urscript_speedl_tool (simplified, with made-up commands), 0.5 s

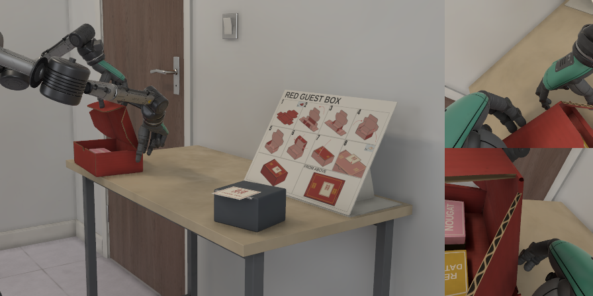R -239 341 1738, -27 96 8, 13 -5 99, 81, tips 15 -1 124, 23 95 125, 6 95 125, -10 40 66, -22 39 60. L -335 196 1773, -11 99 -8, -86 -13 -50, 45, tips 15 -17 125, 24 -77 125, 6 -77 125, -10 -40 66, -22 -39 60. Base. Camera 1146, 0 18 98, 100 -1 0

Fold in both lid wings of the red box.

right: speedl(in_tool([-0.022, -0.017, -0.019, 0.00, 0.00, 0.00]), a=5)
right: rq_move(122)
right: set_thumb([-0.002, 0.038, -0.001])
right: set_index([0.000, -0.031, -0.001])
right: set_middle([0.000, -0.029, 0.000])
right: set_ring([0.000, 0.000, 0.000])
right: set_little([0.000, 0.000, 0.000])
left: speedl(in_tool([0.000, 0.005, -0.043, 0.00, 0.00, 0.00]), a=5)
left: rq_move(153)
left: set_thumb([-0.001, -0.010, 0.000])
left: set_index([0.000, 0.000, 0.000])
left: set_middle([0.000, 0.001, -0.001])
left: set_ring([0.000, 0.000, 0.000])
left: set_little([0.000, 0.000, 0.000])
set_base([0.000, 0.000, 0.000])
